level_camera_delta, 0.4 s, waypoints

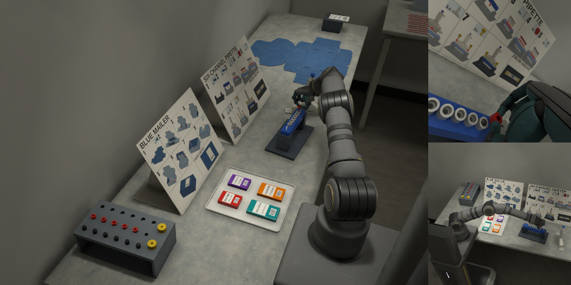R 346 864 1288, 2 100 6, -56 -4 83, 3, tips 15 27 90, 15 49 91, 6 37 53. Base. Camera 991, 1 63 78, 100 -2 0

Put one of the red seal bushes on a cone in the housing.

R497508499512500511497t501506498i501494497m500500501
